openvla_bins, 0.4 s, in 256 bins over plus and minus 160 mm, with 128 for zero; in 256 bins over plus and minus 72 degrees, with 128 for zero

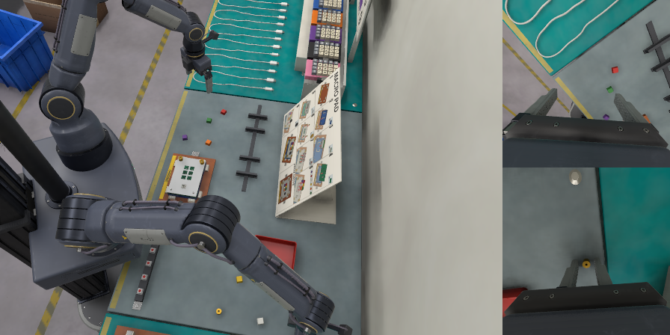R 134 435 1025, -3 53 85, -23 82 -52, 30. L -185 -310 1351, -2 53 85, 66 64 -39, 110. Base. Camera 1912, 2 -53 -85

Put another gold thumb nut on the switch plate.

128 128 128 128 128 128 1 128 128 128 128 128 128 254 128 128 128
